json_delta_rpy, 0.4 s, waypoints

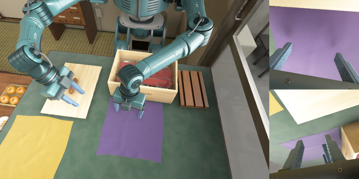R 595 -180 848, 5 45 -89, -99 11 0, 45. L 598 14 780, 13 -3 -99, 19 98 0, 91. Base. Camera 828 56 1342, -52 -5 -85, -12 99 2

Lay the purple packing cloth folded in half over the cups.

{"right": {"position": {"x": 7.9, "y": 22.2, "z": -10.3}, "rotation": {"roll": 0.0, "pitch": -0.1, "yaw": 0.0}}, "left": {"position": {"x": 7.1, "y": 30.6, "z": 5.6}, "rotation": {"roll": -0.7, "pitch": -1.7, "yaw": -15.7}, "grip": 0.76}, "base": {"forward": 0.1, "left": 0.1, "turn_left": 0.0}}
